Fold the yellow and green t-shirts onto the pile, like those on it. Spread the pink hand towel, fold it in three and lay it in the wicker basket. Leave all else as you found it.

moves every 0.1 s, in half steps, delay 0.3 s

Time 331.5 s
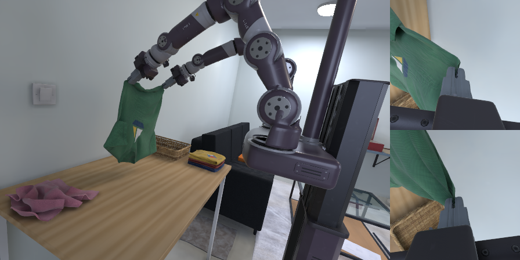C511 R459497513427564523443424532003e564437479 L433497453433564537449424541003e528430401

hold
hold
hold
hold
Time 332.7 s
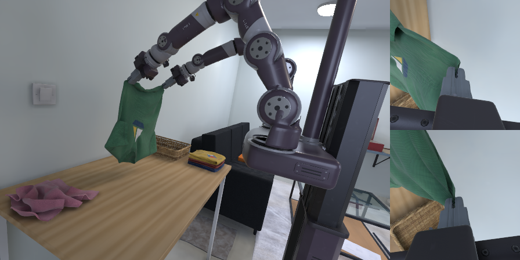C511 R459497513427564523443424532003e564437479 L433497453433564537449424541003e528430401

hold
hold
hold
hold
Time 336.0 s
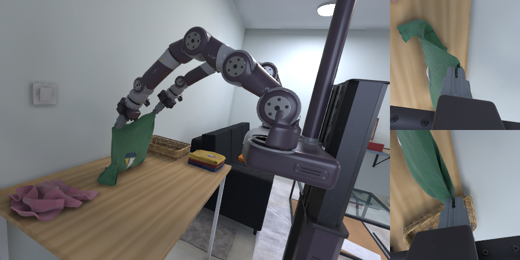C511 R452537517445582518427443537003e543457486 L425551454453585525432447550003e502459414

R566562473492500475500 L560562474487500479500
R564560473492500475500 L560562474487500479500
R564560473492500477500 L560560472489500479500
R566562471492500477500e496524498 L560560472489500479500e494514504
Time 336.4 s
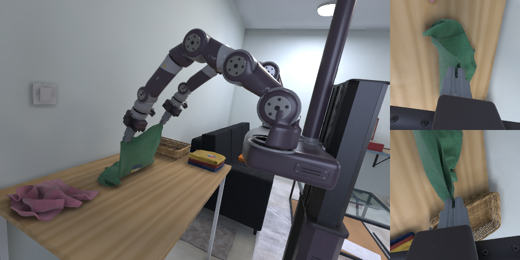C511 R464548512457589514420455539003e543457486 L436562449464591519426460553003e502461415

R566560471494500477500 L558556474491500483500e487524507
R564560473493500479500 L556552476491500485500e489526507
R566562473493500479500 L554550476491500485500e493526508
R566562473493500479500 L552548476491500485500e493526508
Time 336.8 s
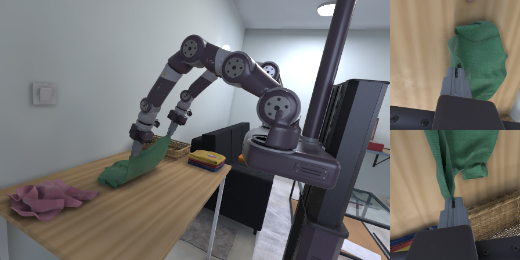C511 R479563506475596508413474541003e543461485 L450577444480597511420477556003e500466417

R564560473493500479500 L554548476493500485500e492528505
R564560471493500479500 L554548476493500485500e493528508
R566560471493500479500 L554548476493500485500
R568562473493500481500 L554548476493500487500
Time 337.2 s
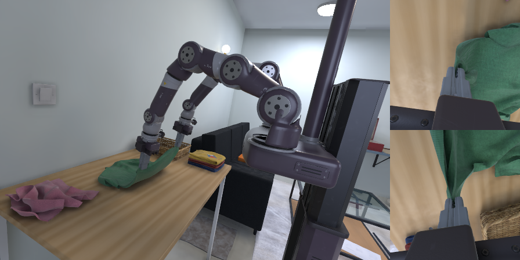C511 R492576500489599503410489542003e541466485 L461588439490599505419489557003e498471418

R568562473495500486500 L554542476495500492500
R568562471497500488500 L554536478496500494500
R572564469499500490500 L554532476496500496500
R572562469499500492500 L554532476496500496500
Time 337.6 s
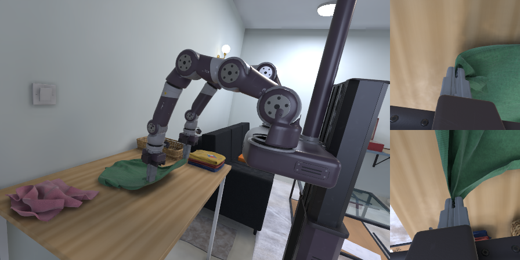C511 R506589494503600499410503543003e539473485 L472598434500600500418500557003e497477420

R570562469499500492500 L554532476496500496500
R566558473499500490500 L552530478
R543536483 L531518486498500498500
R517512493 L513506493
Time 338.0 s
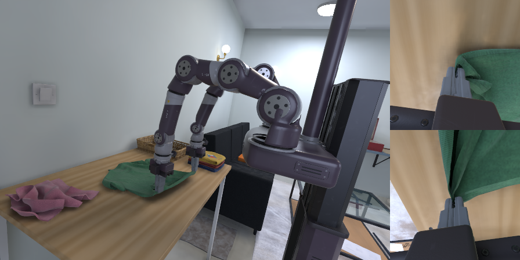C511 R518601489509600498410509542003e538479483 L481604430502600498418503557003e498480421

L502498498
hold
hold
hold
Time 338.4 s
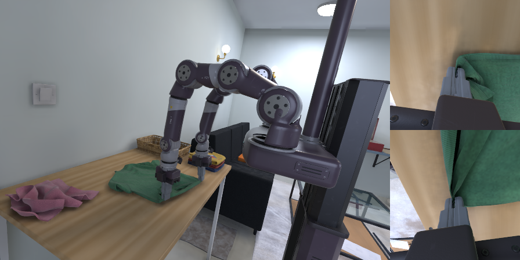C511 R527610485513599497410513542003e537485482 L488609427504600497418506557003e498483422

hold
L500498500502500500528
hold
L502498498500500500500
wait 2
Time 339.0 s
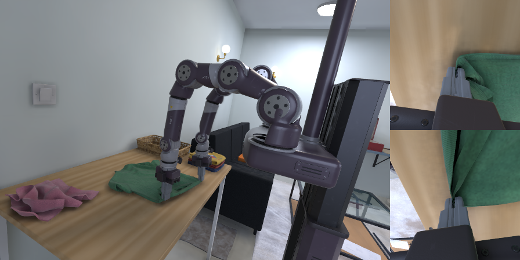C511 R527610485513599497410513542003e537485482 L488609427505600497418505557011e498483422

hold
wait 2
L500462498500516500515
L500430498502530500500
L498436504500534496500
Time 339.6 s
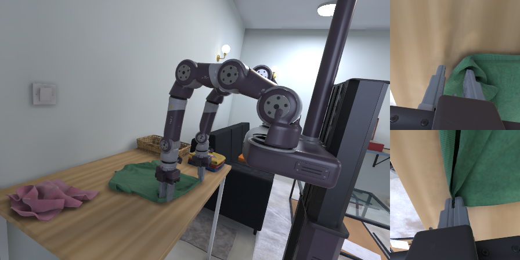C511 R527610485514599497410513542003e537485482 L488609427505600497418505557031e498482422

L493464510498532494500
L491478513498532494500
L489482515500532494500
L489480515498530494500
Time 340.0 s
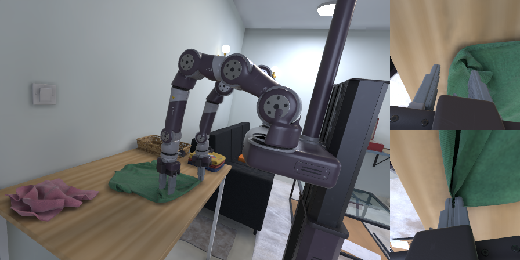C511 R527610485513599497410513542003e537485482 L487598428505600497431506572046e500473421

L491480513499530492500
L491480513499530492500
L491482511500526494500
L495488508500516498500
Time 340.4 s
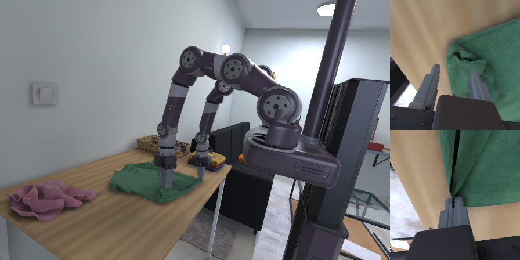C511 R527610485514599497410513542003e537485482 L485595430508600495446509584046e501472421

hold
L502498500500502500500
hold
hold
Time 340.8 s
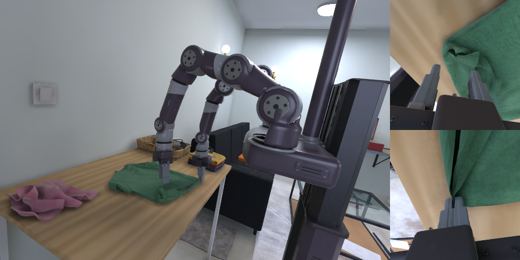C511 R527610485514599497410513542003e537485482 L483592433511599493463511592046e501471422

L496508506502514500500
L489518511506528500500
L487524515508534503500
L487522515508536503500
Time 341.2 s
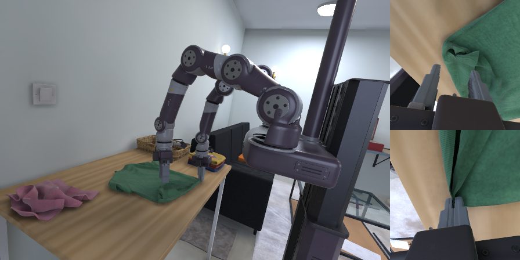C511 R527610485513599497410513542003e537485482 L483592433511599493464511593046e501471422

L487522515508536503500
L487522515508536503500
L487522515508536503500
L489522515508534503500
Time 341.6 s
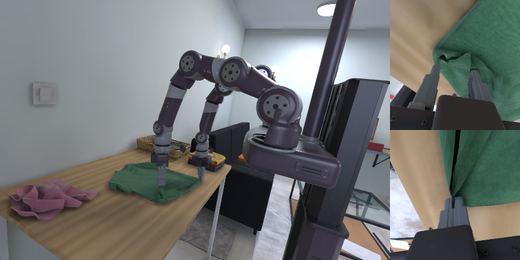C511 R527610485514599497410513542003e537485482 L480597436509599495488506599046e500477423

L493530510506520502500
L500538504
L500542500
L500540500
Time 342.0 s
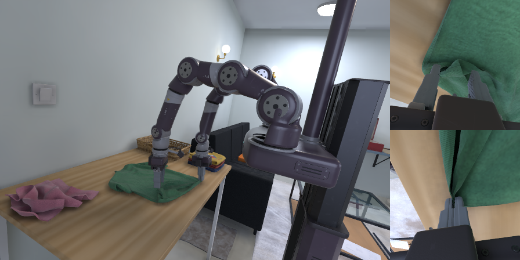C511 R527610485513599497410513542003e537485482 L477602439507600498513501599046e499482424

L502526498
L502508498500500500497
hold
hold
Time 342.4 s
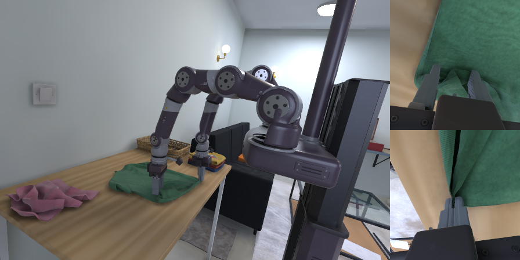C511 R527610485513599497410513542003e537485482 L477611440507600499514500599046e498490425

hold
hold
L502498500502500500496
hold
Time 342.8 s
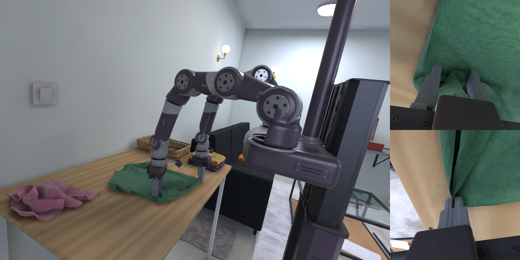C511 R527610485513599497410513542003e537485482 L477611439507600499514500599043e498490425

L502498498500500500496
hold
L502498500500500500496
hold
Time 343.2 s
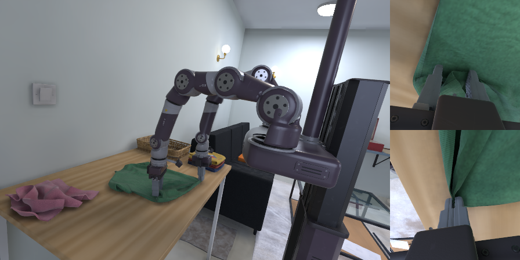C511 R527610485514599497410513542003e537485482 L477611439507600499514500599035e497490425

L502498498500500500496
hold
L500498498500500500496
hold
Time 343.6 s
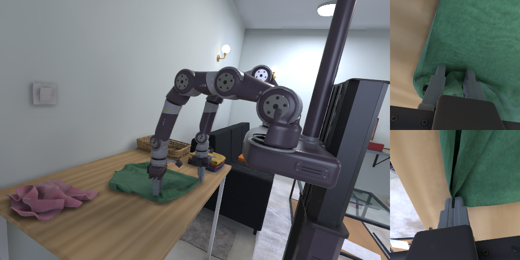C511 R527610485514599497410513542003e537485482 L477611440507600499514500599027e498490425

L502498500500500500496
hold
L502498500500500502496
hold
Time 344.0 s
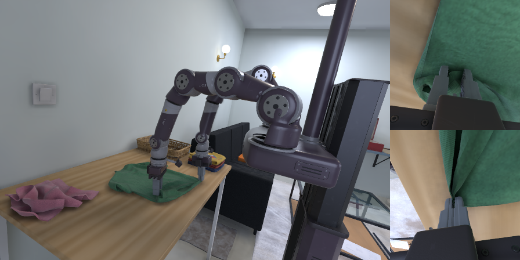C511 R527610485514599497410513542003e537485482 L477611439507600499514500599019e497490425

L502498498500500500496
hold
L500500498500500500497
hold
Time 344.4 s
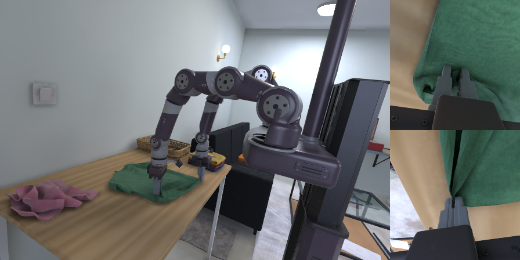C511 R527610485513599497410513542003e537485482 L477611440507600499514500599011e498490425

L502498500500500500497
L502498500
hold
hold
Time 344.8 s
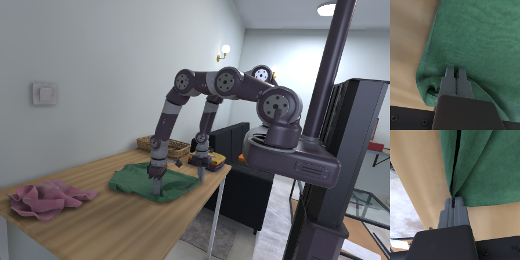C511 R527610485514599497410513542003e537485482 L477611439507600499514500599003e498490425

hold
L502498498500500500506
hold
hold
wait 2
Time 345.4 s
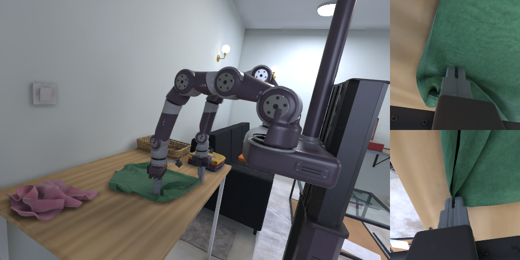C511 R527610485514599497410513542003e537485482 L477611439507600499514500599003e497490425

L509466487501500508500
L518434469503500516500
L534428450506500523500
L546446439512500523500
L555476434516500525500
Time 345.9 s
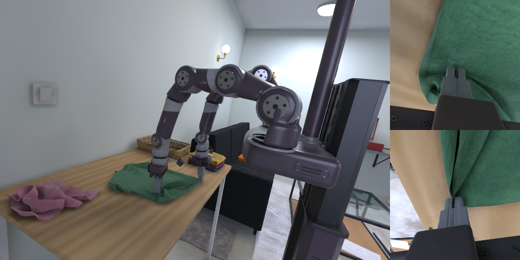C511 R527610485514599497410514542003e537485482 L478607438503600500514500599003e498487424

L557502432514500527500
L552526440514500529500
L545540453514500531500
L535542466512500527500
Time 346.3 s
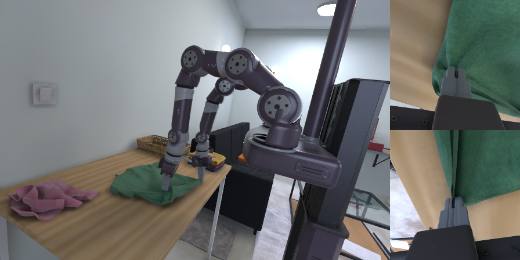C511 R527610485513599497410513542003e537485482 L489599424483598510514492599003e501473417

Re502502500 L524534478509500521500e482576503
L513520489505500512500
hold
L502502498
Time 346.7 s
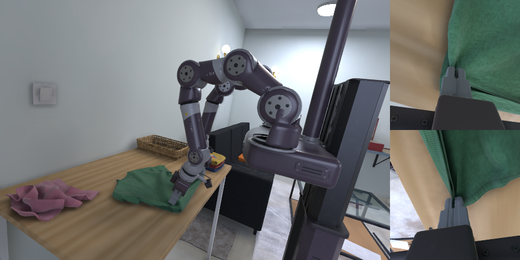C511 R527610485513599497410513542003e537485482 L497607417466592518516487598003e499487416

hold
hold
hold
R490462503501500508500 L489464507500494496504
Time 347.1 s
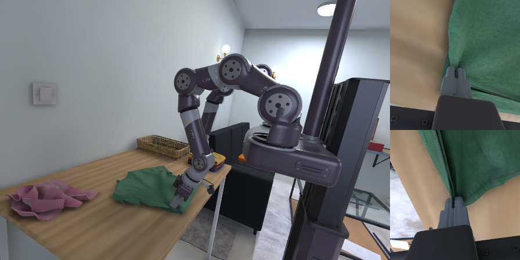C511 R527610485513599497410513542003e537485482 L497608416463591519517486598003e498490417

R477424506503500514500 L479430515503488492500
R473404510505500518500 L475414518505484492500
R473406510505500518500 L473414518505484492500
R467412514505500516500 L466416520
R463416519505500514500 L462418521
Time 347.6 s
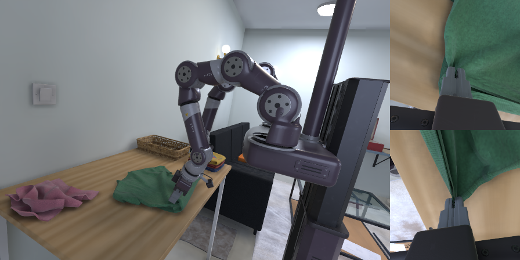C511 R525602486508600498410508542003e540478482 L495601418465592518512485598003e499481416

R460420521503500512500 L460420523
R462420521503500512500 L460420523
R462420521505500514500 L462422521
R462420521505500514500 L462422521
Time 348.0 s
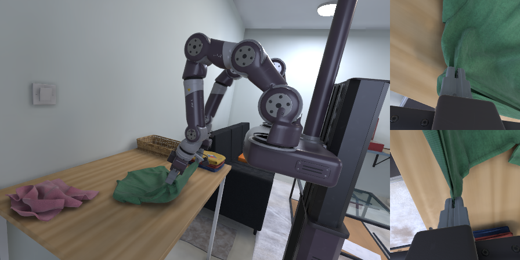C511 R518584489496600501410495542003e547463481 L488584422467593518505483598003e504461413

R462420521505500514500 L462420521
R460422521505500514500 L462420521
R456424523505500514500 L458424521502500504500
R454426523505500516500 L454426523503500508500
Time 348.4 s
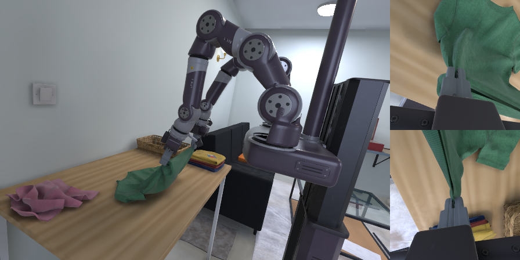C511 R509566494485599504411484542003e555449481 L479566427467593518505483598003e514443408

R454428523505500516500 L454428523505500510500
R454426521507500517500 L454428523507500511500e529480482
R454426521507500517500 L454428521507498511500
R454426521507500517500 L454426521505498510500
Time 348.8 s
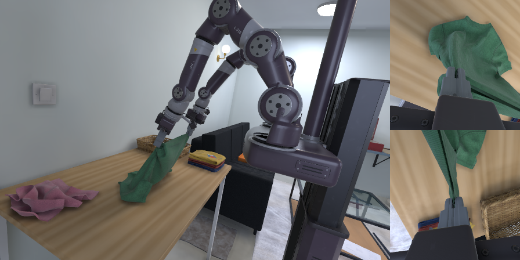C511 R499550498474596508413473541003e560443480 L470550432464591519506482598003e521435405

R454426523507500519500 L454424523505500512500
R454426523507500519500 L454426523505500512500
R454426523505500516500 L454426523505500510500
R452426523505500516500 L452428523505500510500
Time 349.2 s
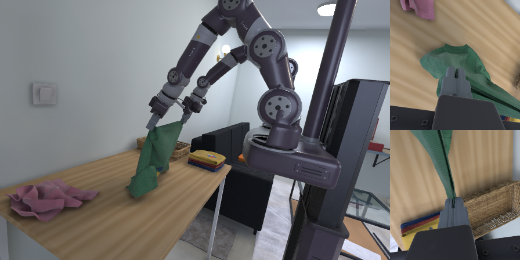C511 R489535503463592512417462540003e564439479 L460535436457588522506478597003e526432402

R446434524509502521500 L448434524507500515500
R440442526510502525500 L442442528509500519500
R438446528510500527500 L436444529511500521500
R436446529510500527500 L436444529511500521500
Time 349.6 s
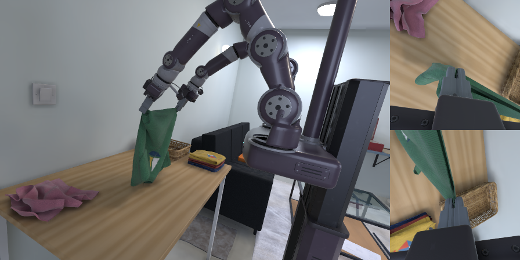C511 R479520508452587515422451538003e565437480 L449520441450583525508475597003e527430401

R436444527510500527500 L438444528511500521500
R438442528510500527500 L438444528511500521500
R438442528510500527500 L436442527511500521500
R438446528510500525500 L436446527511500521500
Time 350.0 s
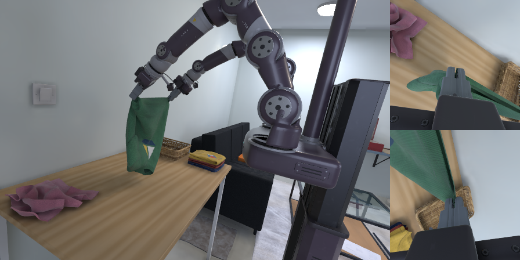C511 R465509514438576521432435535003e562439481 L436509447440574531512471595003e524432402

R436464527508500523500 L436464529511500519500
R434484529507502519500 L434484529509500519500
R432494531507502519500 L432494529507498517500
R432496529507500517500 L432494529507498517500
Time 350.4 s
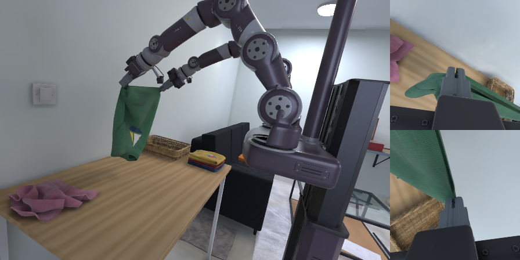C511 R454499519427564525443424530003e558440482 L424499452431564535516467593003e521434403

R434494529507500517500 L434494529509500517500
R440494528507500517500 L440494526509500517500
R463496517 L463496515
hold
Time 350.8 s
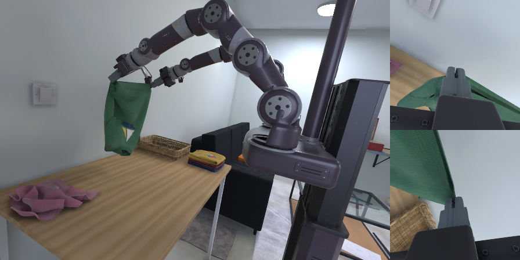C511 R437497526420553528454415527003e546450487 L407497459424553537520464591003e510445408

hold
hold
hold
hold
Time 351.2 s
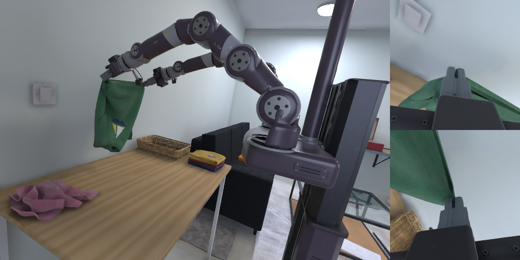C511 R430497529417547529459412525003e543454488 L400497462421547539522462590003e507449410

L500502502
R500500500
L502498500
hold
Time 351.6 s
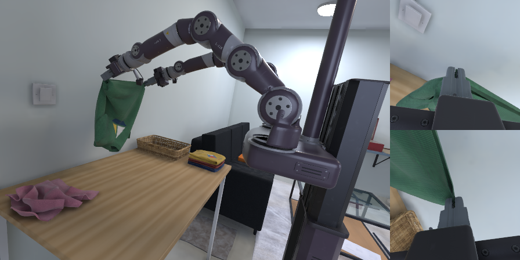C511 R430497529417547529459412525003e543454488 L401497462421547539522462590003e507449410

hold
hold
hold
hold
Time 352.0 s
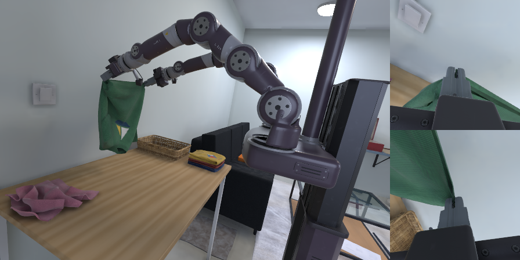C511 R430497529417547529459412525003e542455488 L400497462421547539522462590003e507450410

hold
hold
hold
hold
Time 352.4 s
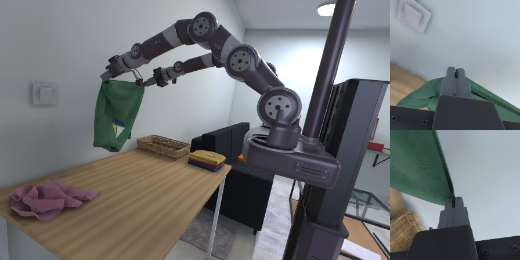C511 R430497529417547529459412525003e542455488 L400497462421547539522462590003e507450410

hold
hold
hold
hold
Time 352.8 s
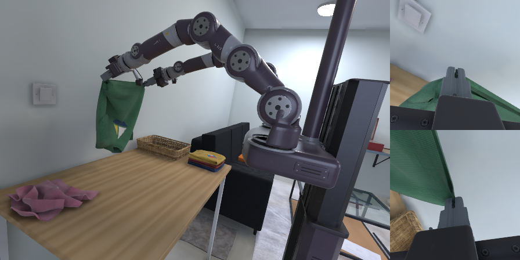C511 R430497529417547529459412525003e542455488 L400497462421547539522462590003e507450410

hold
hold
hold
R502530500498500496500 L502530500498500496500
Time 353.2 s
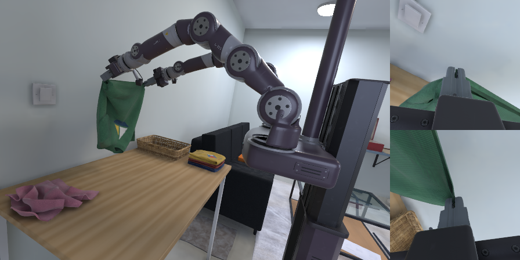C511 R430497529417547529459412525003e542455488 L400497462421547539522462590003e507450410

R498560502497500490500 L498560500495500490500
R496578504495502488500 L496578502493500487500
R498574500495502488500 L500576500493500487500
R523568490495500488500 L523568492495500490500
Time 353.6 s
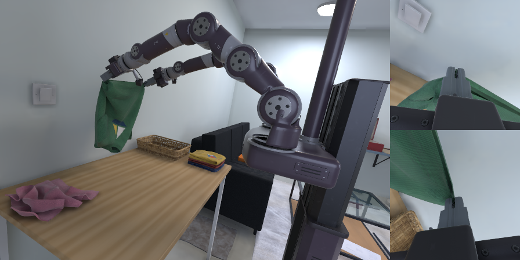C511 R430501529418549529457413525003e540457489 L400501462422549538521463590003e505452411

R547558481497500488500 L546556479497500490500
R562552474497500488500 L560552474497500490500
R562552474495500488500 L562552474495502490500
R556556476493500487500 L558556476495500490500
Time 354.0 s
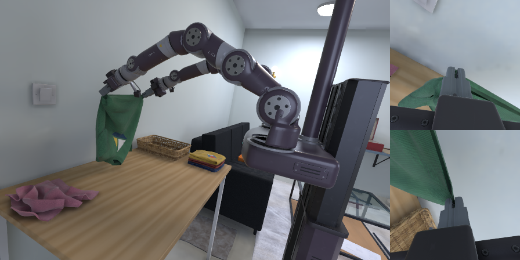C511 R431517529423558527449419529003e540460489 L401517462427557536518465592003e503455412

R554558478495500486500 L554558476495500490500
R556558476495500486500 L554556476495500490500
R558554476495500488500 L558554474495500490500
R562556474495500490500 L562556472497500492500
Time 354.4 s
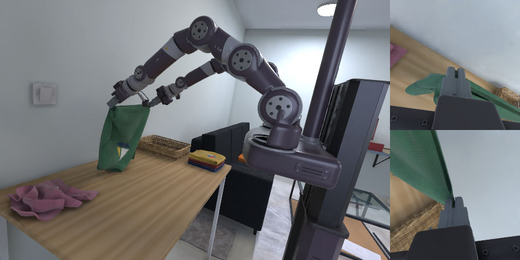C511 R443528523428565525443424531003e543457488 L414528456431563535516466593003e506452411

R564558473497500490500e504494496 L564560473497500492500e504502500
R564562471497500490500e504498498 L564562473497500492500e500506504
R562562472497500490500e504504496 L562562470496500494500e498508504
R564562473495500490500e504510498 L564562471496500494500e496512506
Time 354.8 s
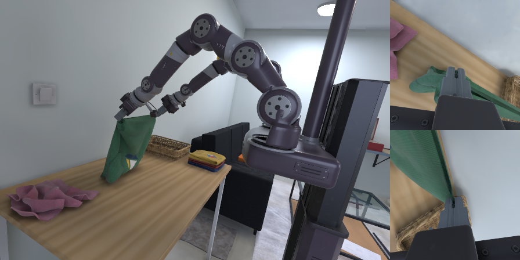C511 R454539519433571523437430533003e546456487 L424539452435568533514468594003e507451410

R566562473495500490500e504510498 L564560471496500494500e496516506
R566560473497500490500e502514498 L564560471497500492500e494516506
R566562471497500490500e500516498 L566562471497500492500e492522505
R564560471497500492500e498518500 L564562473498500494500e491526507
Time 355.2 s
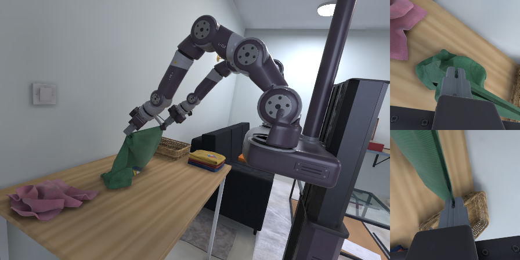C511 R467552514438576521432435535003e547456486 L437552446438572531513470594003e507452411

R564562473497498492500e496520500 L564562473498500494500e489532509
R566562473497498492500 L564562471498500494500e487534509
R566562473497500492500 L564562471496500494500e485538511
R564560473497500492500 L564560471496502494500e487542513
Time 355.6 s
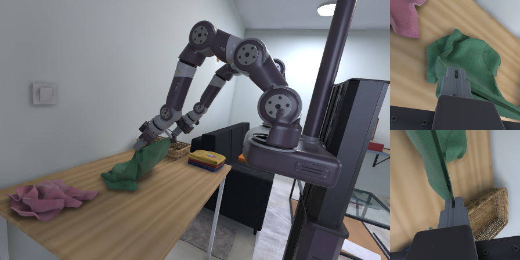C511 R482567507444580519428441537003e547460485 L452567440442576530511471595003e506458413

R564560473497500492500 L564562471
R566562473497500492500 L564562471498500494500
R566562473497500492500 L564560471498500494500
R566562473496500494500 L564560471498500494500
